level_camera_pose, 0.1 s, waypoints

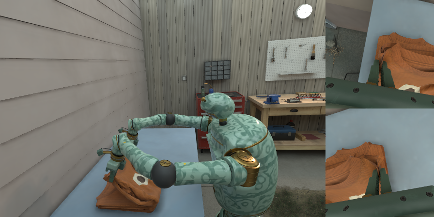R -264 540 978, -34 94 4, 15 1 99, 6. L -291 534 733, -35 94 2, 17 4 99, 7. Base. Camera 723, -2 25 97, 100 7 0
R434635494466594504515501599006 L427634433465594502517504599007 B500500500

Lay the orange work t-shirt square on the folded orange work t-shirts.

R430641495466594504516501599007 L423639434465594503516503599008
